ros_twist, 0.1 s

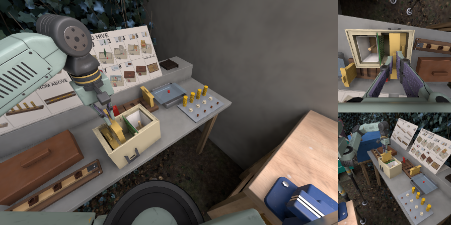R 558 107 229, 0 1 -100, -48 88 1, 7. Base. Camera 233 -21 548, 66 -18 -73, -26 -96 0

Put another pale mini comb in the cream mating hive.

twist: {linear: {x: -0.005, y: 0.000, z: -0.166}, angular: {x: 0.03, y: -0.08, z: -0.01}}
gripper: {position: 0.007}
cmd_vel: {linear: {x: 0.000, y: 0.000}, angular: {z: 0.00}}
